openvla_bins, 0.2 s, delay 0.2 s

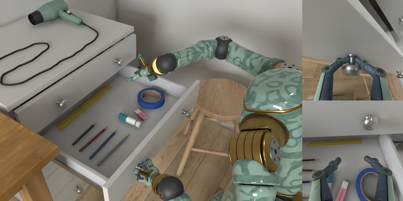R -69 -92 1053, -70 19 68, 50 -55 67, 40, tips 0 -25 96, 0 25 97. L -35 207 863, -49 -11 86, 46 -88 14, 6, tips 0 9 94, 0 -8 94. Camera 1263, 2 -77 -64

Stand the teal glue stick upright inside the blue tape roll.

133 161 116 125 132 125 121 128 128 128 128 128 128 128 128 128 128 128 128 0 128 128 128 128 128 128
